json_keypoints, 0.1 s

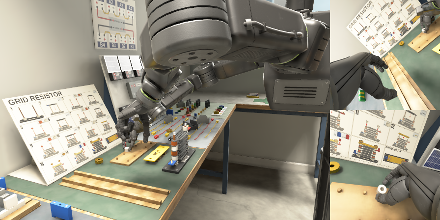R 630 -14 24, 14 32 -94, 92 -40 0, 15, tips 12 20 105, 13 58 105, 5 36 62, -8 33 55, -18 33 50. L 453 221 163, 1 0 -100, -100 2 -1, 52, tips 12 -7 104, 20 -71 105, 6 -72 105, -8 -34 56, -18 -33 50. Base. Camera 133 766 378, 38 -90 -22, -92 -38 -2
{"right": {"points": [613.6, -51.7, 136.6, 614.1, -6.9, 24.0, 646.1, -20.7, 24.0], "thumb": [12.5, 20.1, 104.7], "index": [12.7, 58.4, 105.2], "middle": [5.5, 36.4, 62.2], "ring": [-8.3, 33.4, 55.2], "little": [-17.7, 32.7, 49.9]}, "left": {"points": [452.6, 220.9, 283.0, 417.3, 221.3, 162.8, 489.1, 220.1, 163.2], "thumb": [12.2, -7.1, 104.5], "index": [20.4, -71.2, 105.2], "middle": [5.6, -71.7, 105.4], "ring": [-8.0, -33.9, 55.7], "little": [-18.1, -32.9, 50.1]}, "base": [0.0, 0.0, 0.000]}

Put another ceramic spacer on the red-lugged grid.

{"right": {"points": [613.3, -50.5, 133.9, 616.8, -7.1, 21.2, 642.8, -18.3, 21.2], "thumb": [12.5, 25.1, 104.7], "index": [12.7, 54.4, 105.2], "middle": [4.7, 36.6, 62.2], "ring": [-8.4, 33.6, 54.6], "little": [-17.5, 32.6, 50.0]}, "left": {"points": [452.6, 220.9, 283.0, 417.3, 221.2, 162.8, 489.2, 220.1, 163.2], "thumb": [12.1, -7.3, 104.5], "index": [20.4, -71.3, 105.1], "middle": [5.6, -71.9, 105.4], "ring": [-8.0, -33.9, 55.8], "little": [-18.0, -33.0, 50.1]}, "base": [-0.1, 0.2, 0.000]}
